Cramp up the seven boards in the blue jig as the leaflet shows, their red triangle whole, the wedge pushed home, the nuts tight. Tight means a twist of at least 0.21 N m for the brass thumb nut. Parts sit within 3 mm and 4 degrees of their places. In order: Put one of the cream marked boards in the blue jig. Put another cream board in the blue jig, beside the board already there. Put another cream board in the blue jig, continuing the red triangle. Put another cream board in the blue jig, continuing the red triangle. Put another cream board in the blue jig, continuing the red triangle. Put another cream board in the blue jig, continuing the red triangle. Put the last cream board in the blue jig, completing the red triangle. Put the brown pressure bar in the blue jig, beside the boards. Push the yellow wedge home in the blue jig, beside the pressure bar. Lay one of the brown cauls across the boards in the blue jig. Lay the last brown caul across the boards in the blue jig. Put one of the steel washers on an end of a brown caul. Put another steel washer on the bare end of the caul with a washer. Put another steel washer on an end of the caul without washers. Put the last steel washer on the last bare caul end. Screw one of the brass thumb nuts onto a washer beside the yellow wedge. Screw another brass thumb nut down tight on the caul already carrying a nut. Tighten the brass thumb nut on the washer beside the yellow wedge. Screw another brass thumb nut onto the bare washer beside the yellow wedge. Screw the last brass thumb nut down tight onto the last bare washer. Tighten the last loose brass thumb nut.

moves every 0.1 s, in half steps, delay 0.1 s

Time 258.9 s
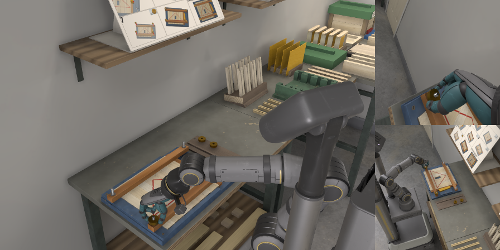C532 R476687427500600500405500530014t512521604i513558605m505536561e580639412

R501500502498592501500t502517495i504479494m500500497
R501500502500596500500t503520493i504476491m500500497
R501500502500596500500t506524491i505473489
R501500502500596500500t508527489i506470487m500500497e436498464
R501498502500596500500t509530487i506468484
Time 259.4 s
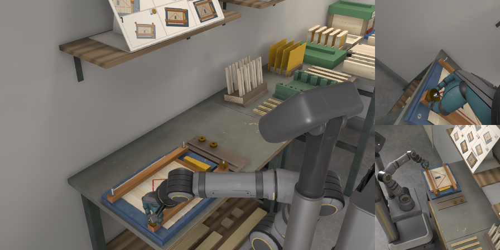C532 R476687427499600500445500584011t508523604i513556605m505536556e571640401

R500500500499596498500t510533484i507465481m500500498
R500500500499594498500m500501498
R503498501500578500500t513533484
R503498501500558500500t515533484i505466482
R504498500498542501500
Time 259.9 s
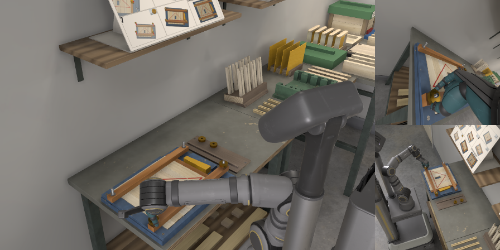C532 R476687427499600501500499600010t504524603i515555605m505537553e558639400

R503500501497536499500t517533484m500501499
R502500499497534499500
R502500499499534498500t519533483
R502498499499532498500
R502498499499532498500
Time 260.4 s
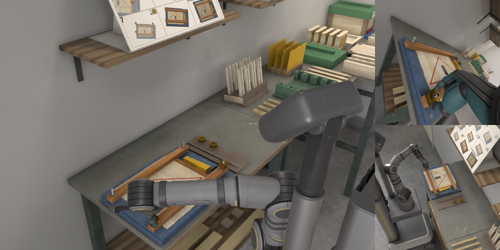C532 R476687427499600501520499598010t504524603i515555605m505538553e553639399

R502498499497532499500t520534483
R501500502500494500500
hold
Rt522534482i505467482
hold
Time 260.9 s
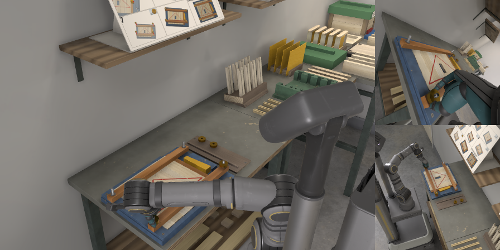C532 R476687427500600501524499597011t506523603i515555605m505538553e550640398

hold
R501500502500498500500t513525491i503477491
R500500500500494500500t503507499i501494499
R500500500500490500500t499500500i501501500
R501498502500488500500t499499500i501501500
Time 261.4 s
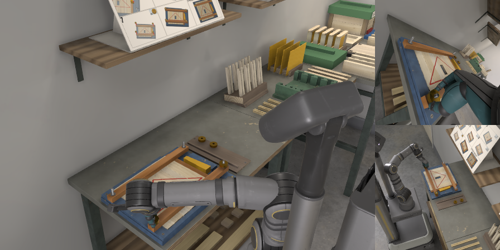C532 R476687427500600501520499598013t507521604i513556605m505538553e552639399

R501484502500490500500t500499500i501501500
R502466503t501498500i501501500
R501444506500496500500t502492500i500507500m500499502
R500430516500494500500t504493500i499507500m500499506
R498434543499482498500t505496501i499504500m500498506
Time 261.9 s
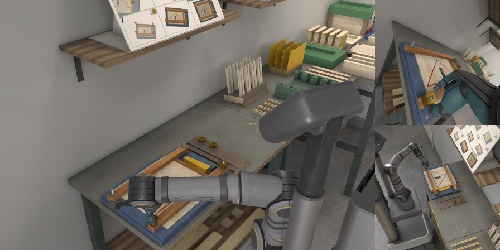C532 R476682427499600501515499599021t507516604i514562605m505538554e553639400

R498448574499468498500t504500501i499500500m500499506
R498470597500458500500m500500504
R497486607500452500500
R497496607500452500500t501501500m500500502
R497498604500450500500m500500501
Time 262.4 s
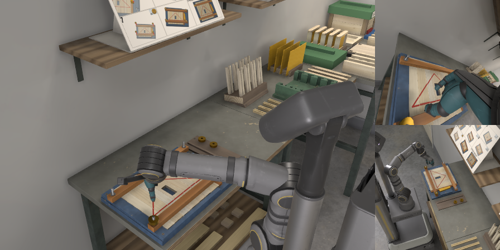C532 R475673442500600501491499600023t512514605i513563605m505537561e557637404

R498500602500450500500
R501500599501450502500
R506500596501452502500
R512500593501452502500
R521500590500450500500
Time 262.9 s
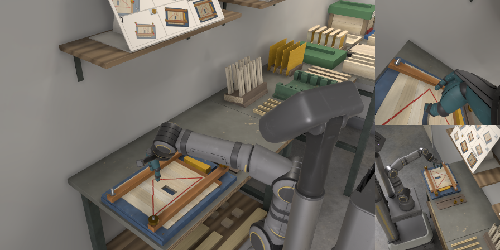C532 R475674462500600500459500591022t512515605i513563605m505536562e560636408

R530500585500450500500
R543500579500450500500
R552500571501450502500
R565500561501450502500
R573500552500450500500
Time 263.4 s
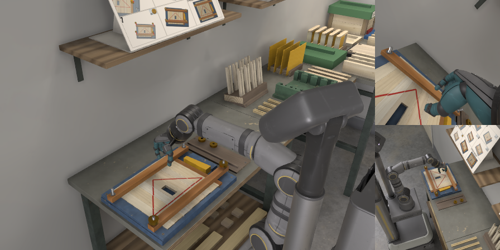C532 R482674478499600500430500572022t512515605i513563605m505536562e563636412

R580498541500452500500
R585500533500450500500
R589500524500450500500
R592500517502450499500
R593500512501450497500
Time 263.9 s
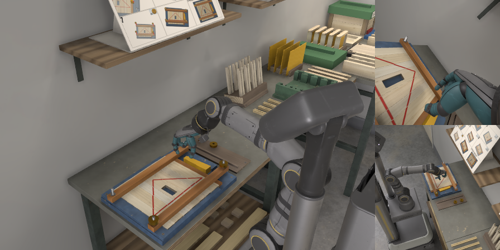C532 R498674485499600499410499544022t512515605i513563605m505536562e568636413

R597500510501450497500
R601500509499450498500
R604502510499450498500
R601512509499452498500
R594528509499456498500
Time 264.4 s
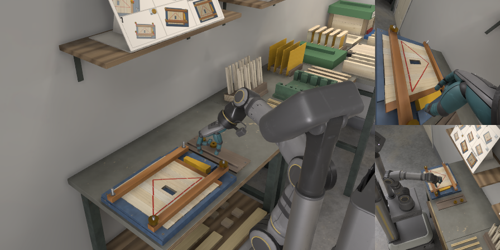C532 R520674487499600500400499508022t512515605i513563605m505536562e572636415

R570548507499468498500
R543562505
R517562501
R505552501
R503534501
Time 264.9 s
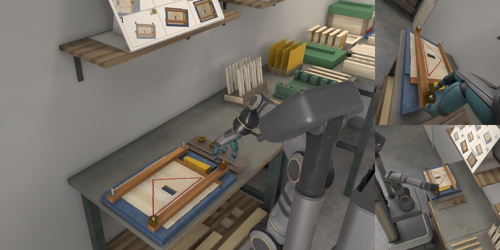C532 R529683488500600499400500494022t512515605i513563605m505536562e571636416

hold
hold
R498500501
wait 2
Re487498498
Re475496497
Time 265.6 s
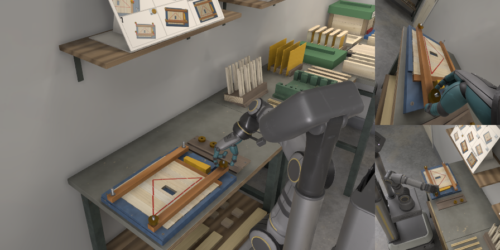C532 R530687488500600499400500494022t512515605i513563605m505536562e571636416

Re464494494
Re459494494
R498500501500498500500e460496496
Re463496497
Re464498498
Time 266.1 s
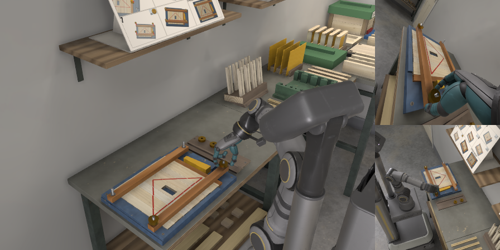C532 R530686488500600499400500494022t512515605i513563605m505536562e565635415

R501500502500500500500e466498497
Re466500497
Re467500499
Rt500501500e465500500
R497500502t500506500i499495500
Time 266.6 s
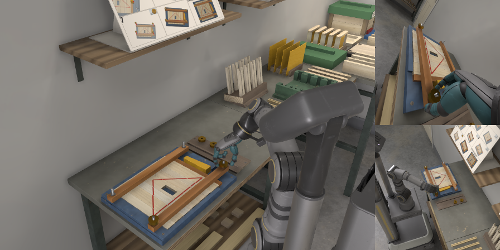C532 R530686488500600499400500494022t512515605i513563605m505536562e558635415

R495502503500504500500
R495502503502504499500t500505500i500495500
R498502504503506501500t500505500i500499500
R499500503502506499500t500505500
R499500503500508500500t501508498i501491498
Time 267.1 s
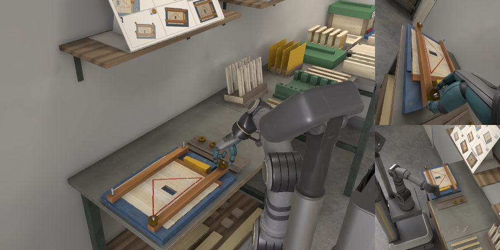C532 R529687488500600500400500496015t513521605i513559606m505536562e555635414

R498500501500524500500t502521493i503476492m500500498
R498500501500550500500t504533485i506465484m500500497e481510453
R500500500500574500500t505536482i507464481
R501500502500588500500t506537481m500500497
R501498502501594502500
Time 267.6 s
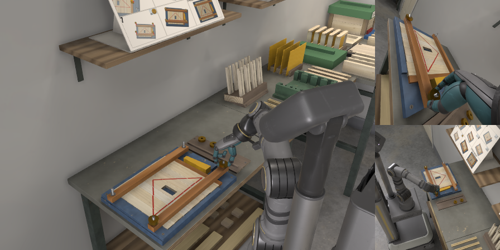C532 R529687488501600500403500524011t511523604i513557605m505536559e552637405

R501498502501596502500i507464481m500500497e444540419
R499498503501596502500t507536482e421550426
R499498503500596500500
R501500502500594500500m500500498e405564447
R501500502500594500500
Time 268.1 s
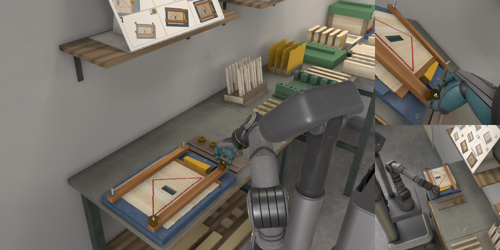C532 R529687488500600500432500574011t511523604i513557605m505536556e542644393

R501498502500594500500
R501498502500596500500m500501498e402576484
R501498502500596500500
R501498502500596500500e398582512
R501498502500596500500
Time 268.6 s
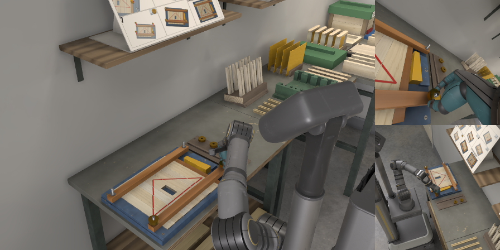C532 R529687488500600500497500600011t511523604i513557605m505537553e519661387

R503498501500596500500
R503500501500584500500
R503500501500566500500
R503498501498548501500e478514522
R503498501498536501500t510536481
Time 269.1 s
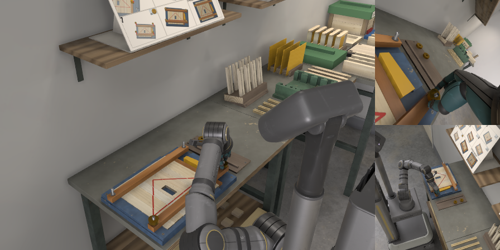C532 R529687488501600501549499587011t510523604i514557605m505537553e508671392

R503498501498532501500e499492510
R502498499498532501500e499492510
R502498499498544501500e493494520
R502498499498562501500e486496534
R502498499500568500500
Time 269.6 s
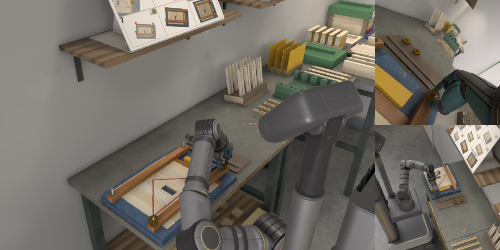C532 R529687488500600501569499573011t510523604i514556605m505537553e506671395

R502498499500560500500
R502498499500546500500
R502498499498538501500e488500531
R502498499498534501500t511537481i506465482e496492524
R502498499498532501500e501484521
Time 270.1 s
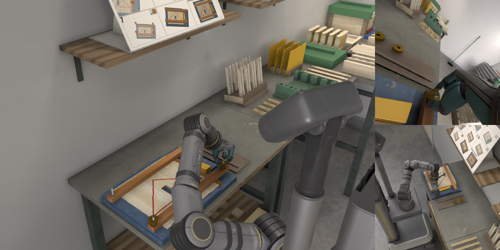C532 R529687488501600501591499542012t510522604i514556605m505537553e502673403

R502498499498532501500
R502498499498532501500
R502498499498534501500e497492525
R501498497498532501500e502486522
R501498497499532503500
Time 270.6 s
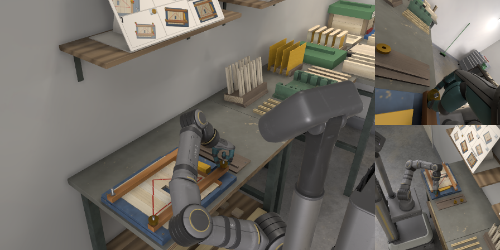C532 R529687488501600501598499519012t510522604i514556605m505537553e501670408

R501498497499532503500e501488525
R501498497498534501500t512538481i506466482
R502498499498534501500
R501498497498534501500e499494529
R499498498498532501500e503488524
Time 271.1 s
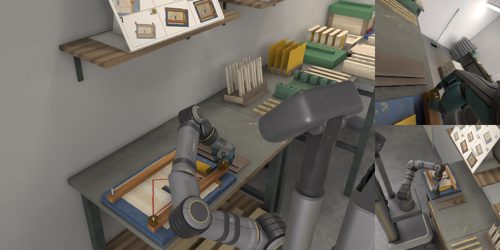C532 R529687488501600501600499500012t510522604i514556605m505537553e501670413

R501498497498532501500
R500498500501532502500e504488526
R501498497501534502500t513538480
R501498497499534503500
R499498498498534501500e501494529
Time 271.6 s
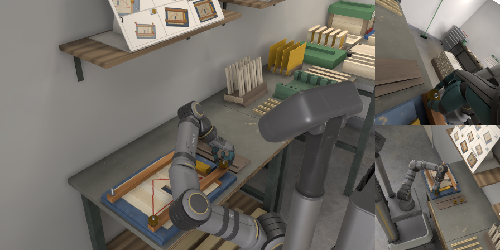C532 R529687488501600501598500478012t510522604i514556605m505537553e501668418

R500498500498532501500e505488527
R500498500498532501500e510482524
R500498500500532500500e514476520
R500498500500528500500
hold
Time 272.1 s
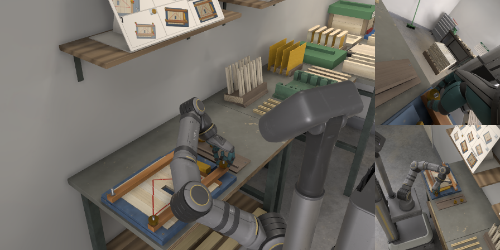C532 R529687488501600500591500458012t511522604i514556605m505537553e502666423

R500500500500496500500e497504499
hold
hold
hold
hold
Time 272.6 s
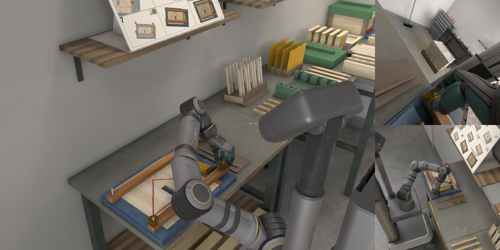C532 R529687488501600500590499457012t512522604i514556605m505537553e502665423

R501500502500498500500t510528489i503474490
R501500502500494500500t503509498i500492498
R501500502500488500500t500499500i499501500
R501496502500486500500t500499500i498501500
R500484500t500499500i499501500
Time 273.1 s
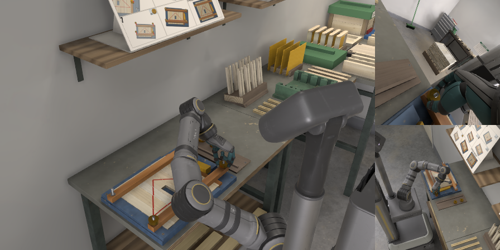C532 R529687488501600500592499461015t511520605i514558606m505537553e502665422

R500470500500492500500t501498500i500502500
R501460502500490500500t501493499i500506499m500500502
R502456503500482500500t501492499i500508499m500500505
R500462507500470500500t501495500i500505500m500499506
R500466512500460500500t500499500i499501500m500499506
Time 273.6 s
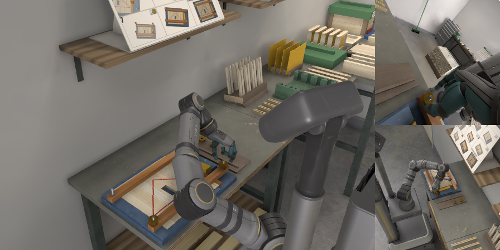C532 R529681488501600501595500469025t512513604i513565605m505537556e504663421

R499472517500454500500m500500504
R499476522500450500500t500501500m500500503
R498482524500448500500
R498484527500448500500
R499488529500448500500
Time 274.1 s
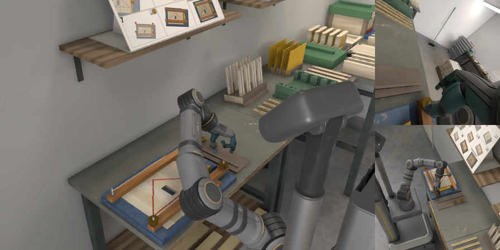C532 R529676492501600501600499501025t512514604i513565605m505536562e508658416

R499490529500448500500
R499492529500448500500
R497494530500448500500
R498494532500448500500
R498496532500448500500e526480485
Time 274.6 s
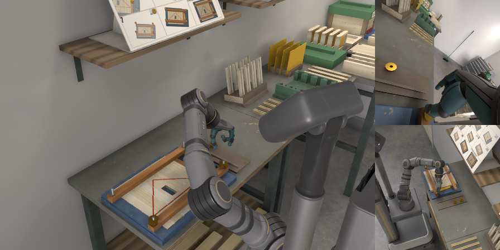C532 R528674497500600500593500536024t512514604i513565605m505536562e513654412

R500496531500448500500e526480485
R498498532500448500500
R498498532501448502500
R499498533501448502500
R497498534500448500500
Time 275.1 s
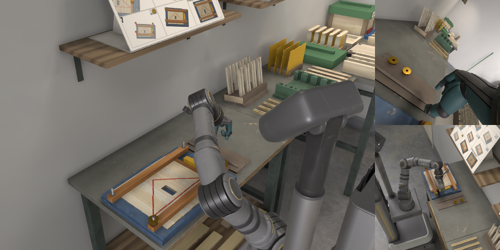C532 R528673503500600500574500567024t512514604i513565605m505536562e519649409

R497500534500448500500
R497500534500448500500
R498500536501448502500
R498500536500448500500
R498500539500448500500
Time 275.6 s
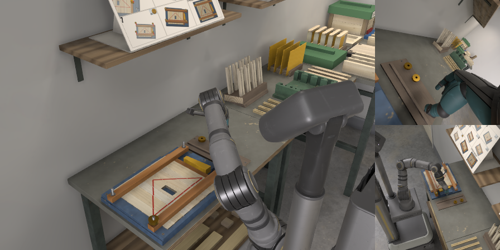C532 R527673510500600500546500589024t512514604i513565605m505536562e528643409

R496502540500448500500
R497502542501450502500
R498504543501450502500
R497506546500448500500
R498512550502448499500
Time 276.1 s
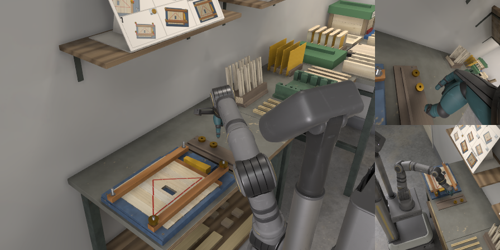C532 R527674518500600500512501599024t512514604i513565605m505536562e539638414

R497518553502448499500
R494528552501450502500
R495538550501452502500
R496550540501462502500
R499558529500472500500
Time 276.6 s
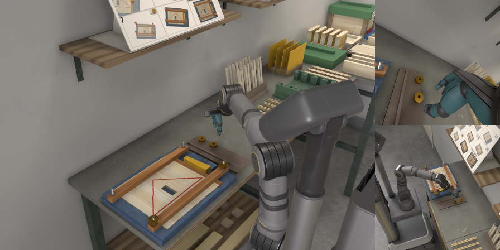C532 R526679529500600500475500597024t512514604i513565605m505536562e553635428

R498556515500484500500
R498546508
R499530503
R499518503
hold
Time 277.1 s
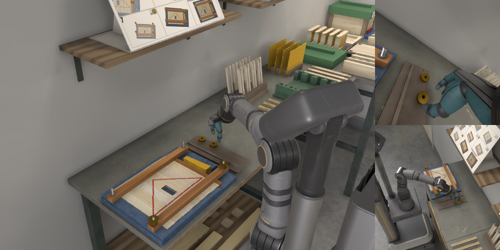C532 R526688530500600500468500595024t512514604i513565605m505536562e556635431

hold
hold
hold
R495504499500492500500
R491510496500486500500
R488516496500478500500
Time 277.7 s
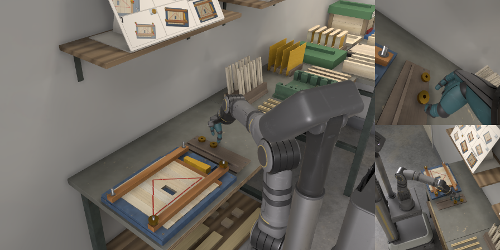C532 R525689530500600500465500594024t512514604i513565605m505536562e556635431

R490520495500476500500
R492524498500478500500
R495528499500480500500
R498532501
R500530500
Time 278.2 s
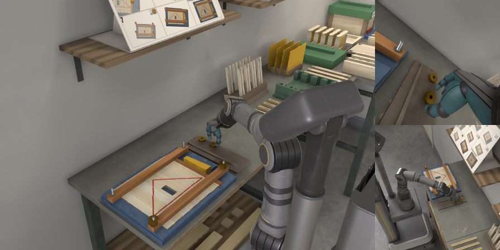C532 R524693530500600500453500588024t512514604i513565605m505536562e557635433

R500522500
hold
hold
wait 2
Rt500504500i500496500
hold
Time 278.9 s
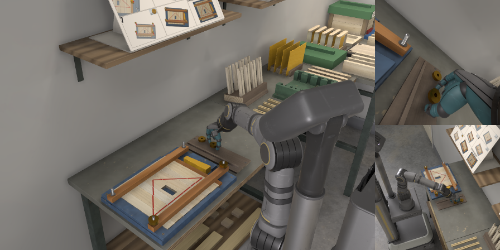C532 R524697530500600500451500587024t512514604i513565605m505536562e558635434

Rt500504500i500496500
Rt500504500i500496500
Ri500496500
Rt500503500i500496500
Rt500503500i500496500
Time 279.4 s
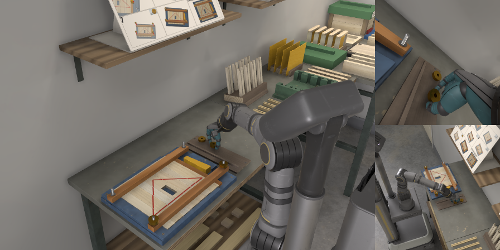C532 R524697530500600500451500587016t513519604i513560605m505536562e558635434

Rt500504500i500501500
Ri500496499
Rt501510498i502488497m500500498
Rt502517495i503480494m500500497
Rt502518494i503481494
R500484500t502520494i503480494m500500497
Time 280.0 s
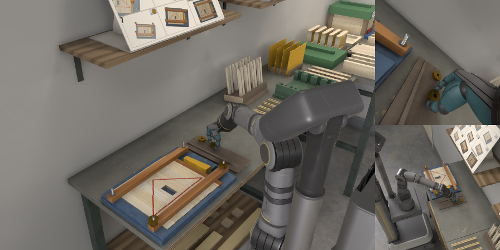C532 R524697530500600500451500587012t513522604i513556605m505536560e558635434

R500454500
R499422498500496500500i502480493m500500497
R499396491500492500500
R497400476500482500500
R496422454500470500500t503520494i501481493m500500498
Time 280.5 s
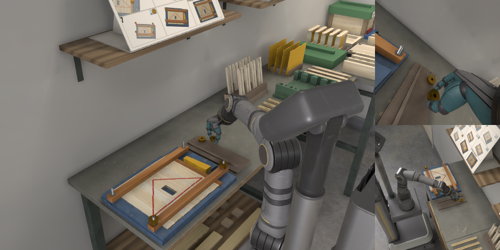C532 R524687529500600500450500587012t512522604i515556605m505537556e556635432

R492454437500458500500e463502457
R493478430500450500500e462502455
R490492429500448500500t504520493m500501498e467504461
R489498432498448501500e477502469
R484502435498448501500
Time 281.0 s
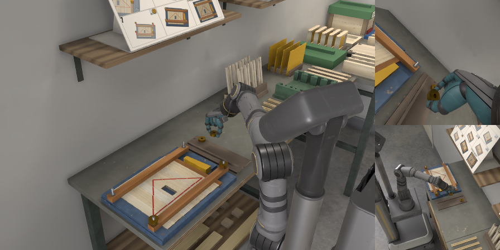C532 R523677518500600501429500571012t513522604i514556605m505537554e550635424

R479502438497448499500
R467502450499446498500
R456500466499446498500
R445500486498448501500
R441500507498448501500
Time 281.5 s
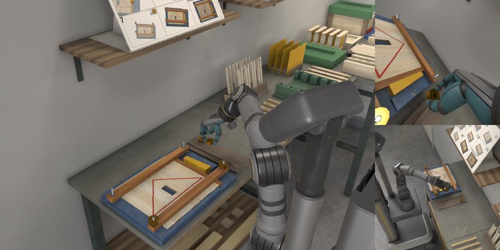C532 R518677506500600501409500541012t514522604i514556605m505538553e549635421

R441500522498448501500
R441500533500448500500
R441500538500450500500
R442500539501452502500
R445502540501456502500
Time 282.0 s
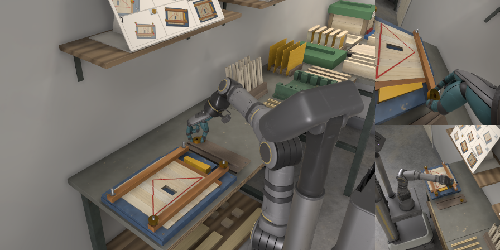C532 R506677510501600500400501506012t514522604i514556605m505538553e559636438

R450506537501462502500
R459512529500470500500
R473518521500478500500t501520494
R484516512500486500500
R493512504
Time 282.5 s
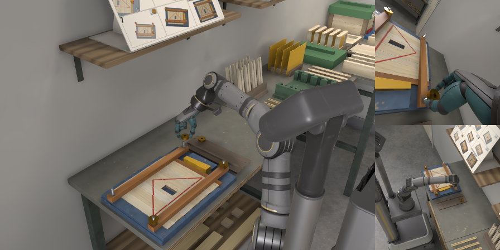C532 R497678516500600500402500480012t514522604i514556605m505538553e560644458

R497506502501496502500
hold
hold
hold
hold
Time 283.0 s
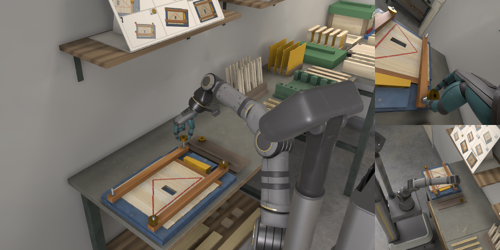C532 R496680517500600500403500477012t514522604i514556605m505538553e560645460

hold
R500500500
R500502500
R500504500
R498504501
R498504501
R500504500
hold
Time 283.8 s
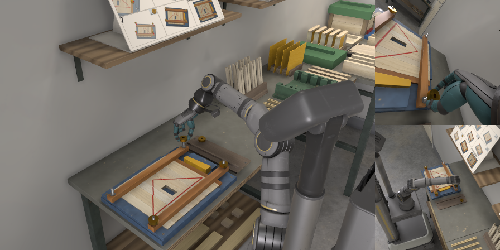C532 R496681517500600500403500477012t514522604i514556605m505538553e560645459

R502502499
hold
R501502502
R501504502
R501508502
